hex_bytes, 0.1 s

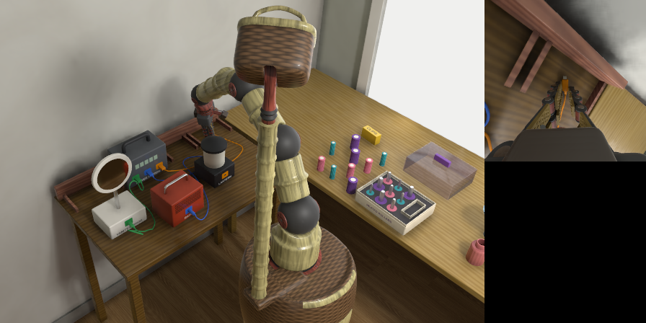R -112 1417 1838, 9 93 36, 21 -37 91, 14. Base. Camera 2221, 1 65 76, 100 -2 0

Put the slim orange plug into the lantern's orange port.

7FD7FE80487380480EE58800800800
